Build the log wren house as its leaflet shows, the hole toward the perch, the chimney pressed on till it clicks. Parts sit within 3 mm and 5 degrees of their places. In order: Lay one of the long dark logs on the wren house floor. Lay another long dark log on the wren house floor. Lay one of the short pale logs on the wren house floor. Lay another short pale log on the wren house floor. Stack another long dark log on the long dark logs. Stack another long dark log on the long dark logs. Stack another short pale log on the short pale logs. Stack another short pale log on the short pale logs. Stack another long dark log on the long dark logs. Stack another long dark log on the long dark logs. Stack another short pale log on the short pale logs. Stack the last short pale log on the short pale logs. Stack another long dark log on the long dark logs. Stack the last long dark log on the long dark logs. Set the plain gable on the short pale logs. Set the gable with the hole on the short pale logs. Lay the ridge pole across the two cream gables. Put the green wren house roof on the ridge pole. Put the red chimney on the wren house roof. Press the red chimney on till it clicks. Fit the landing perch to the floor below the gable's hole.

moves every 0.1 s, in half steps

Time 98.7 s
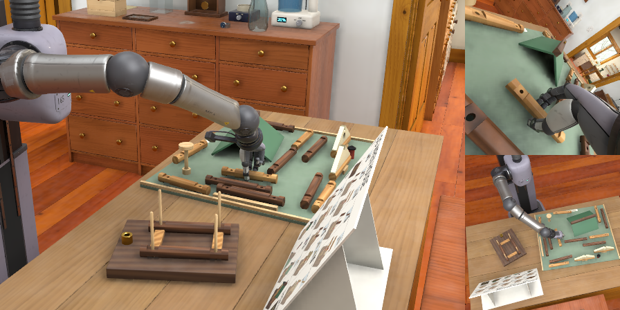C522 R514657595500600500533500594027t512520605i520559605m505559605r492534555e449580545

hold
R498498501t500505500i500495500m500496500
Rt500506500m500495500
Rt500506500i500494500m500495500
Rt500506500i500494500m500495500
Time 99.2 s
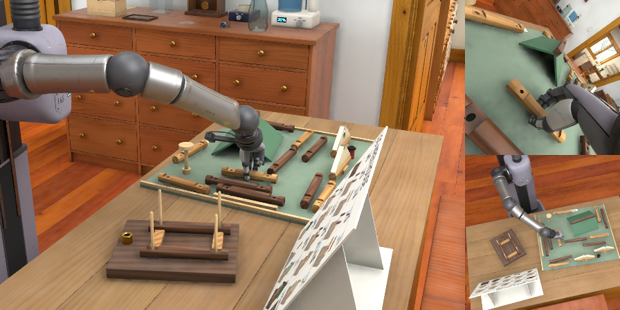C522 R514657595500600500533500594018t512524605i520555606m505555605r492534555e449580545

Rt500503499i500498499m500499499
Rt501507498i500497499m500498499
Rt501512496i499496498m500496498r500500497
Rt501513496i499494498m500495498
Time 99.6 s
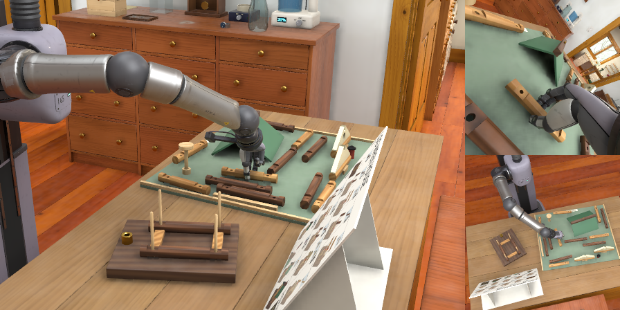C522 R514657595500600500533500594016t513525605i520554606m506554605r492534555e449580545

R498496501
R498480501i499493498m499494498r500500498
R498460501r500500498
R498430501499508498500
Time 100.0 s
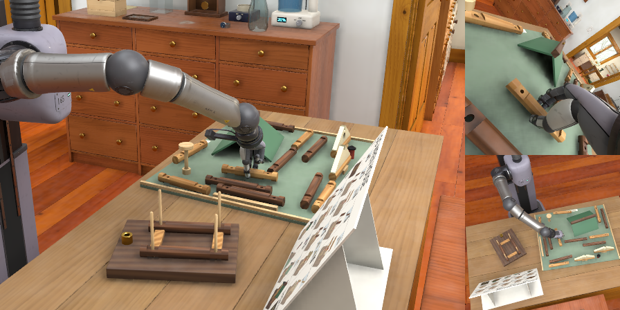C522 R514655595500600500533500594016t512526605i520554605m505554605r492534551e448578544

R498402501500516500500r500500498
R498376494500526500500
R494362484500532500500r500501498
R490370454500534500500
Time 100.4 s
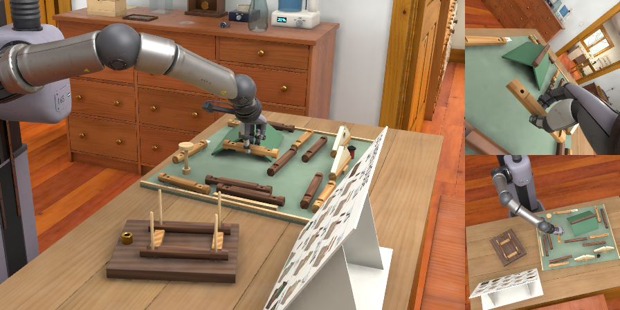C522 R514636594500600500545500589016t512526605i520554605m505554605r492534549e444563543

R485390419500536500500
R480428384500536500500r500501498
R476460367500536500500
R478484366500534500500
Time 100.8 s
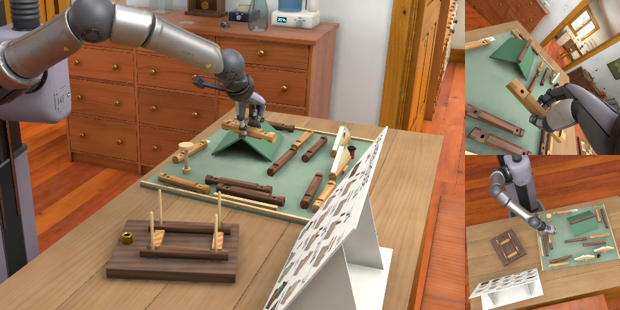C522 R511622578500600500563500578016t512526605i520554605m505554605r492536547e434550533

R478494376498530501500
R482498396498526501500
R485498416498520501500
R491498448500514500500
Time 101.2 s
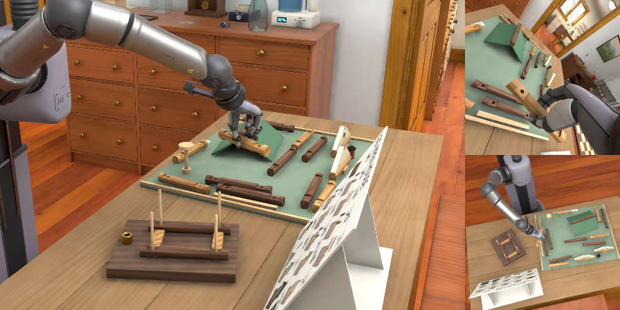C522 R508621558500600500574500567016t512526605i520554605m505554605r492536547e427547525

hold
hold
hold
hold
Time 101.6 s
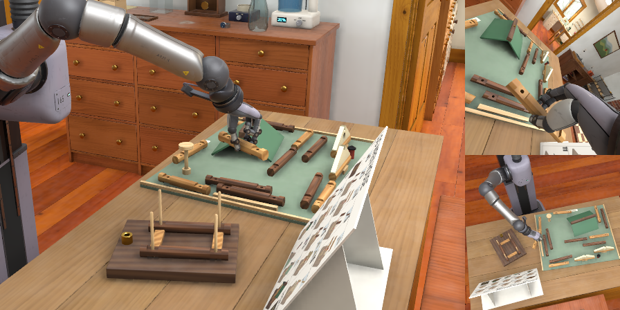C522 R508621555500600500576500564016t512526605i520554605m505554605r492536547e426547523

hold
B499501499
B493506489
B483514472
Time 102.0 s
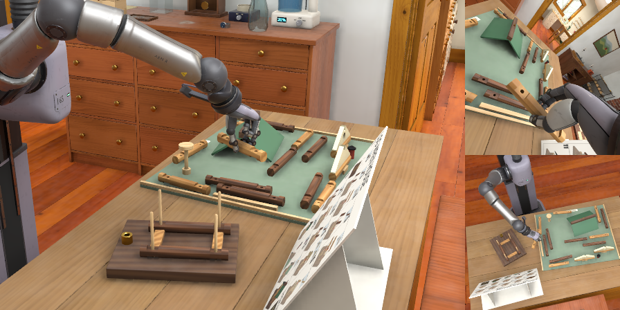C522 R506622553500600500578500563016t512526605i520554605m505554605r492536547e424547524

B473523455
B467529445
B466530444
B471525453
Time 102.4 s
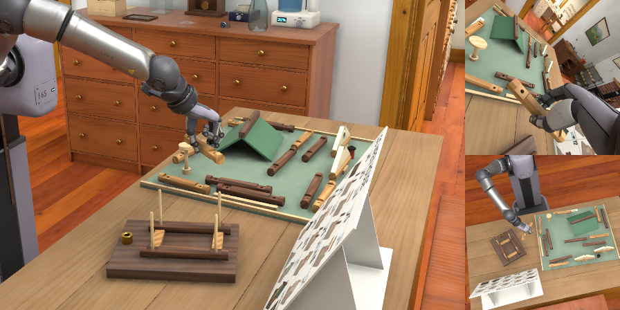C522 R484621548500600500587500550016t512526605i520554605m505554605r492536547e401547530

B482516469
hold
hold
hold
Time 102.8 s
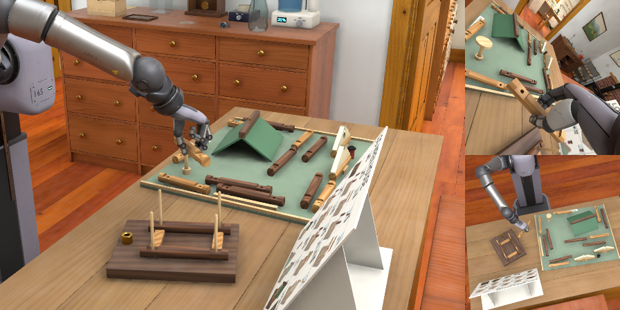C522 R481621546500600500588500547016t512526605i520554605m505554605r492536547e393547533

hold
hold
hold
hold
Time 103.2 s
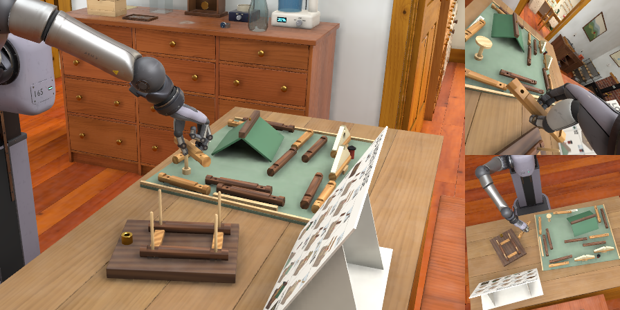C522 R481621546500600500588500547016t512526605i520554605m505554605r492536547e393547533

hold
R488498473500512500500
R476498442500524500500
R460498404500538500500
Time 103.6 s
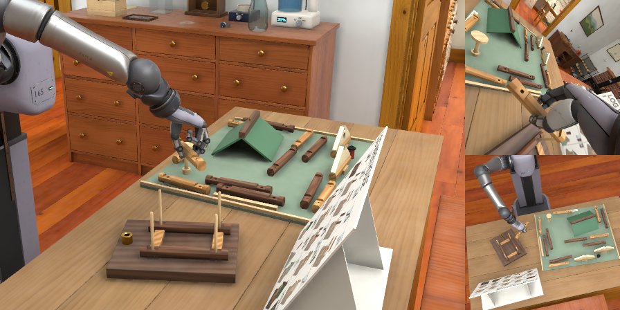C522 R478621540500600500592500540016t512526605i520554605m505554605r492536547e392546532

R448498377500548500500
R442500364500554500500
R444502362499556498500
R452514384499550498500
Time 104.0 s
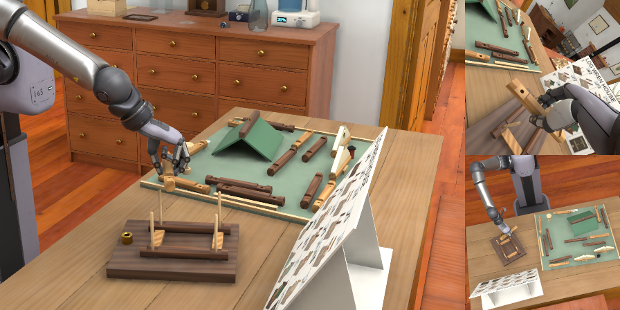C522 R469622518501600501600499510016t512526605i520554605m505554605r492536547e383544529

R462526410497540500500
R476538445498526501500
R488540473
R496530493
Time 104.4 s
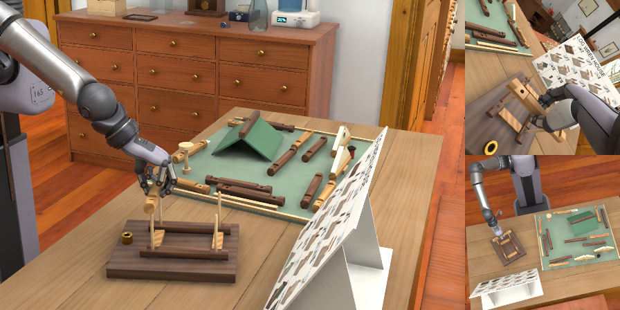C522 R466628508500600500600500495016t512526605i520554605m505554605r492536547e382545527

hold
hold
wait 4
R500500503
R501502504
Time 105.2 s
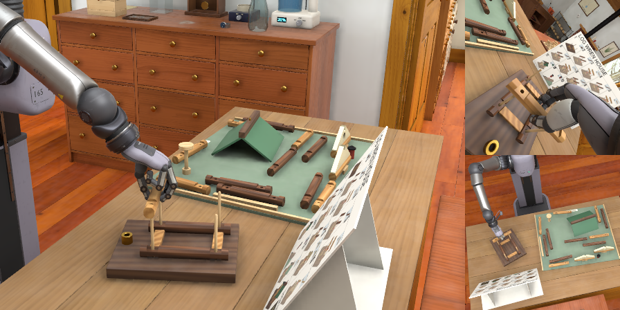C522 R466629508500600500600500495016t512526605i520554605m505554605r492536547e382546527

R501504504
R501504504
R500506503
R500506503
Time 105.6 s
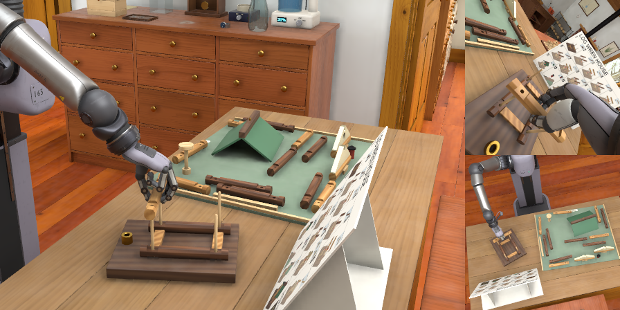C522 R466630508500600500600500495016t512526605i520554605m505554605r492536547e383546527

R498506501
R500506503
hold
R500502503
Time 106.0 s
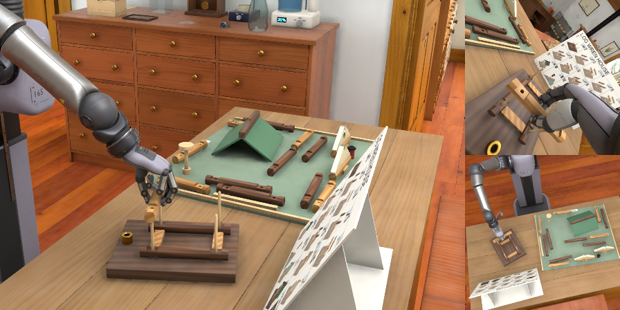C522 R466632508500600500600500495016t512526605i520554605m505554605r492536547e383547526

hold
hold
hold
R498512501
R498528501
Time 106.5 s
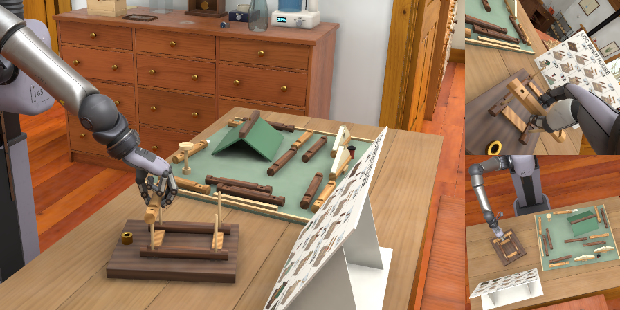C522 R466633508500600500600500495016t512526605i520554605m505554605r492536547e383547526

R500540503
R500544503
R498546504500500497500
R497544503
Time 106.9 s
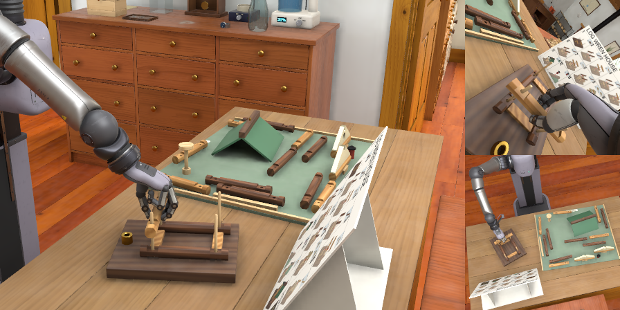C522 R466641508501600500600499495016t512526605i520554605m505554605r492536547e385551524

R497546503
R498544501
R500540503
R500534503
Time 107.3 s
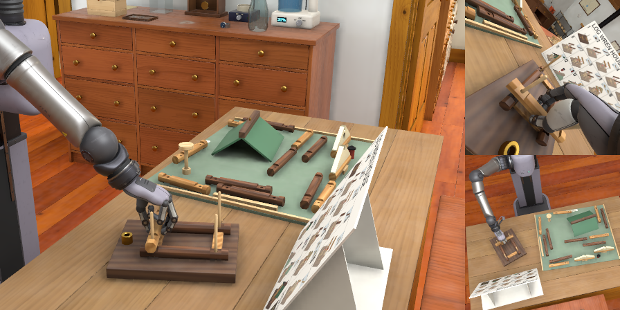C522 R466648508501600500600499495016t512526605i520554605m505554605r492536547e387556522

hold
R498510501
hold
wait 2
Rt500506499i499496499m500497499
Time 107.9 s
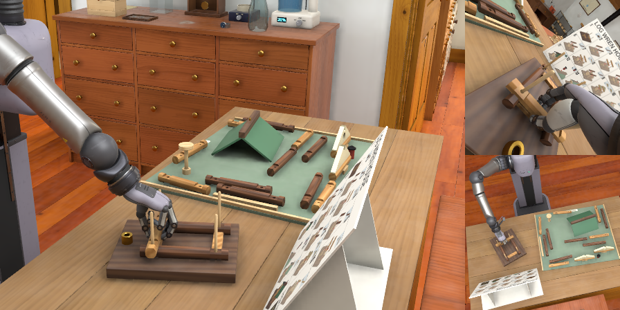C522 R466651508502600500600498495016t512526605i520554605m505554605r492536547e387558521

Rt500501500i500499500m500499500
Rt500499500i500502500m500502500
Rt500498500i500503500m500503500
Rt500497500i500504500m500504500
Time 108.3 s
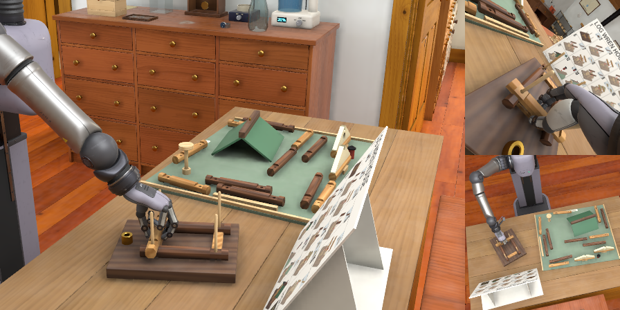C522 R466650508502600500600498495020t512524605i520556605m505556605r492536547e387558521

Rt500496500i500504500m500504500
Ri500502500m500502500r500499503
Rr500499504
Rr500500505
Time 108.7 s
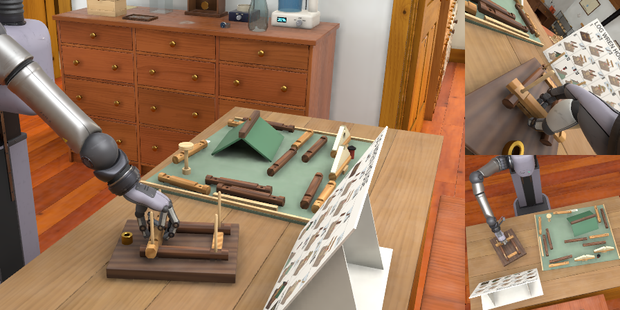C522 R466650508502600500600498495027t512520605i520559606m505559605r492535549e387558521

Rr500499505
R500488503r500499504
R500470503r500499503
R500442503
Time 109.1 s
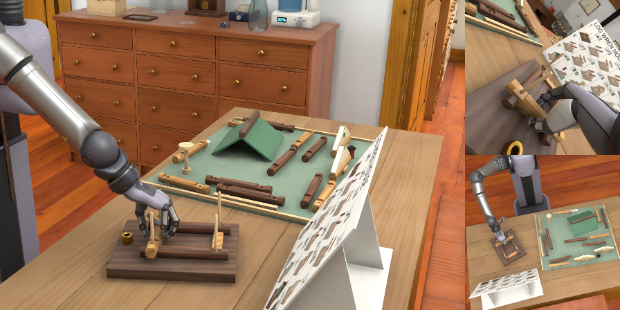C522 R466649508502600500600498495027t512520605i520559606m505559605r492534554e387557522

R500410503
R499386508500492500500
R497370515500476500500
R495380541500456500500
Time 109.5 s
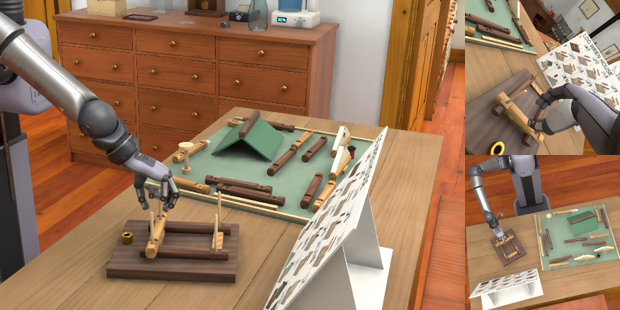C522 R466632509502600500600498499027t512520605i520559606m505559605r492534555e382548525

R491406574498438501500
R487440607500426503500
R485468626500420503500
R484486635500418500500
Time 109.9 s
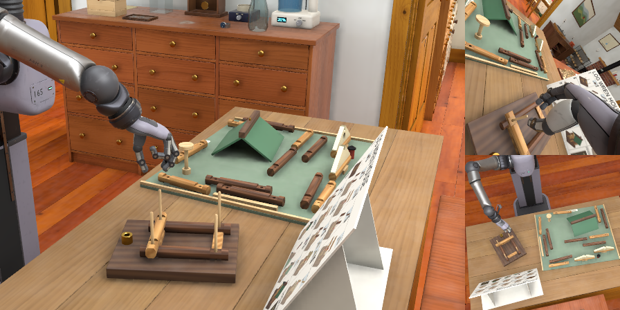C522 R464620524501600500593499538027t512520605i520559606m505559605r492534555e376547523

R482496636500418500500
R484498635500418500500
R484498632501420502500
R485498621501428502500
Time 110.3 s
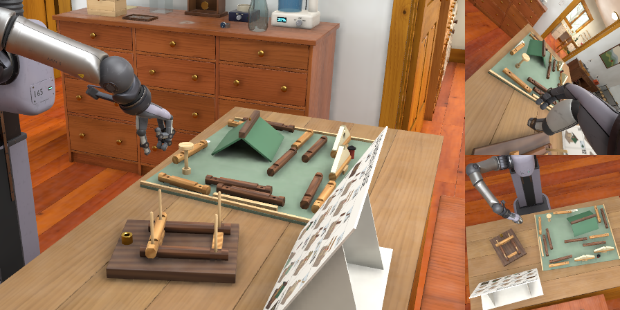C522 R461619547500600500565500576027t512520605i520559606m505559605r492534555e379549523

R487500604501438502500
R490500576502456499500
R494500543502474499500
hold
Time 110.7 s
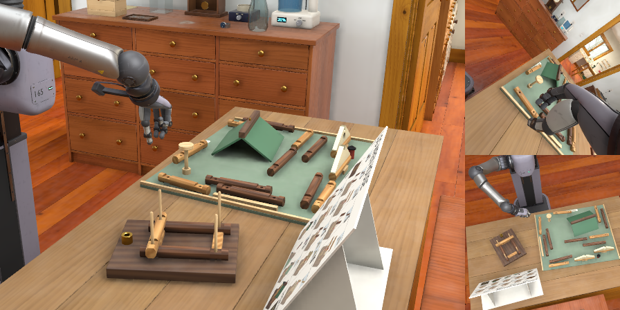C522 R459619561500600500539500592027t512520605i520559606m505559605r492534555e384551524

hold
R500498503
hold
B501500501
B508502511
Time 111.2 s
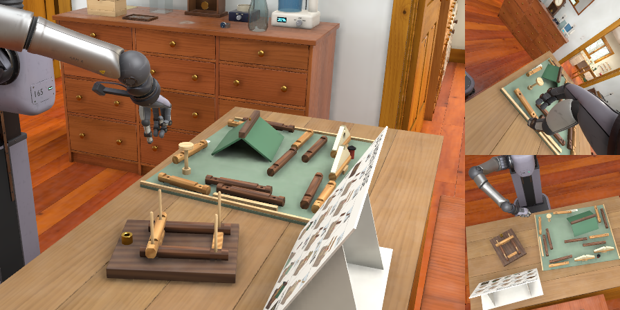C522 R459619561500600501538499593027t512520605i520559606m505559605r492534555e385551524

B520505528
B532509545
B539511554
B539511554
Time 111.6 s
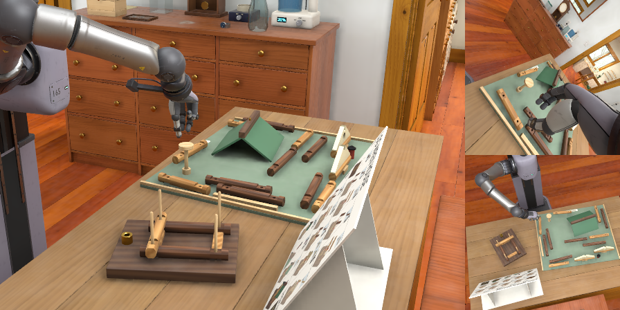C522 R477619573500600501527499596027t512520605i520559606m505559605r492534555e408551528

B532509545
B520505529
hold
hold
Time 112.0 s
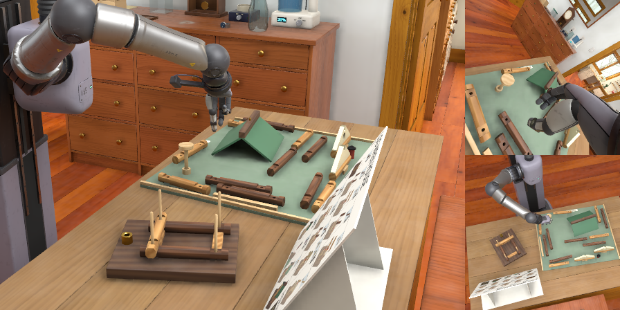C522 R492620583500600501518499598027t512520605i520559606m505559605r492534555e426550531

hold
hold
hold
hold
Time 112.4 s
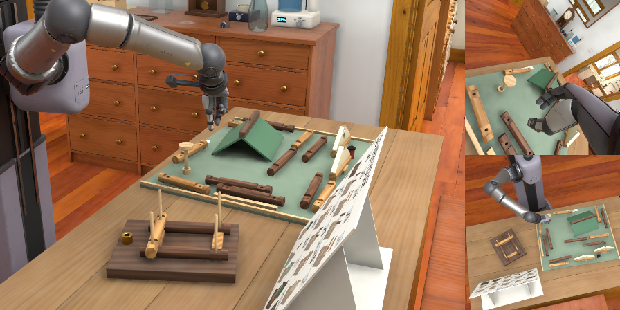C522 R491619583500600501518499598027t512520605i520559606m505559605r492534555e426551531

hold
hold
hold
hold
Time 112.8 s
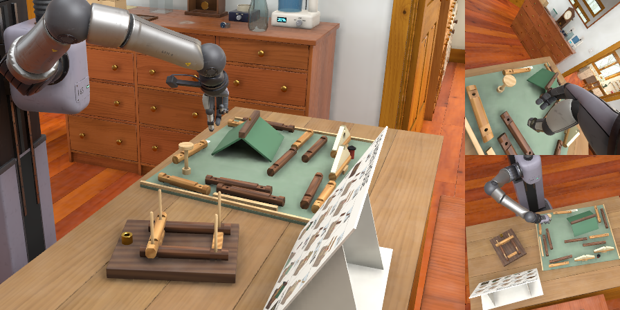C522 R491619583500600501518499598027t512520605i520559606m505559605r492534555e426551531

R490498532500484500500
R478498562500468500500
R466500603500446500500
R458500628500432500500
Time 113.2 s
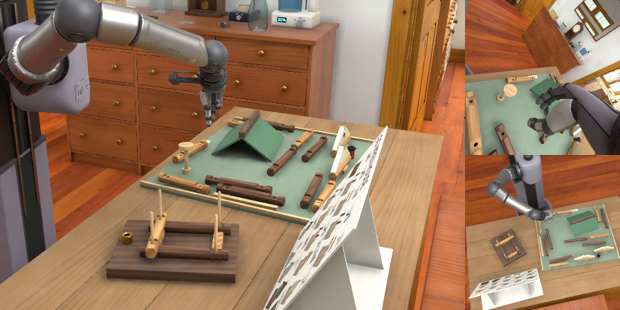C522 R487619593500600501498499600027t512520605i520559606m505559605r492534555e429551534

R452500646500422500500
R450500653500418500500
R448514654500416500500
R450532647500416500500
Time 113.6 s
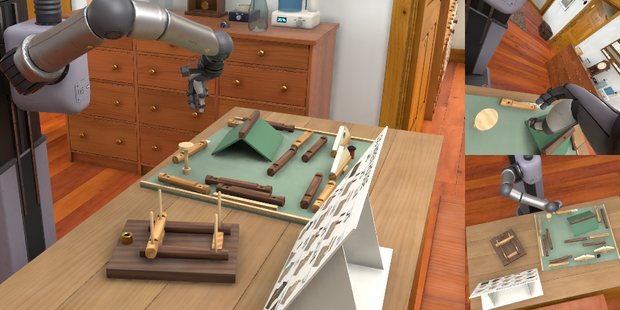C522 R479620619500600500452500588027t512520605i520559606m505559605r492534555e441552549

R458568622500418500500
R469598588500422500500
R481610549500434500500
R491602523502448499500
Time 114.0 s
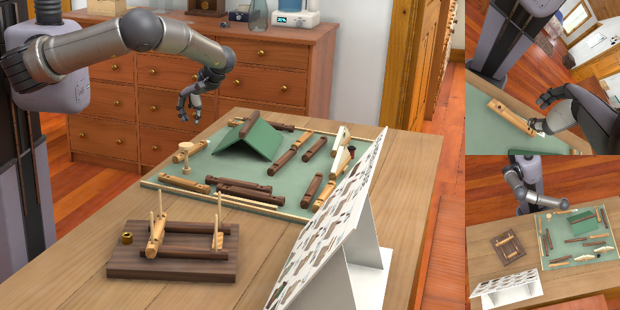C522 R474636633499600500419500559027t512520605i520559606m505559605r492534555e453562567

R496580508502468499500
R497558503
R497534500
hold
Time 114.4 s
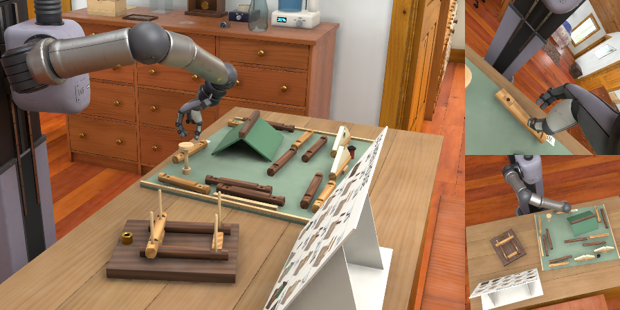C522 R474646633500600500414500550027t512520605i520559606m505559605r492534555e456570572

hold
hold
hold
R500512500
R502528499
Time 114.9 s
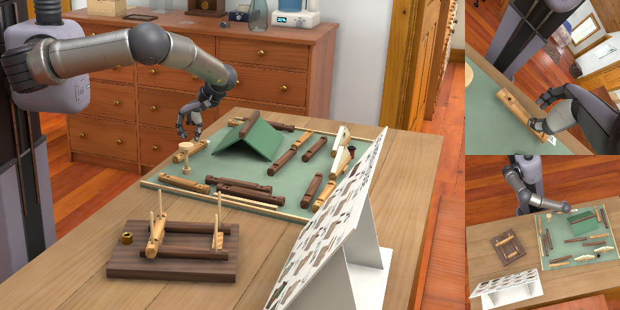C522 R474647633500600500414500550027t512520605i520559606m505559605r492534555e456570571

R499544498
R499550498
R497546500
R498538501
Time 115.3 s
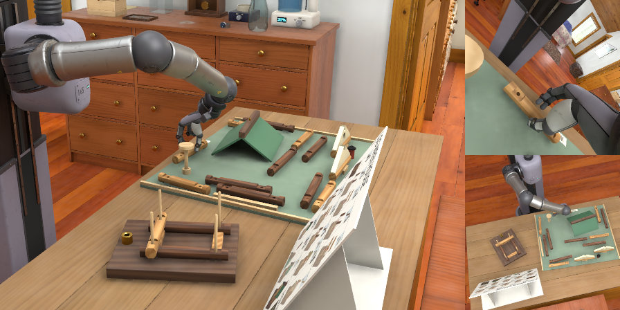C522 R474655633500600500414500550027t512520605i520559606m505559605r492534555e457575572

R498524501499500498500
hold
hold
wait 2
Rt501506500i500494500m500495500
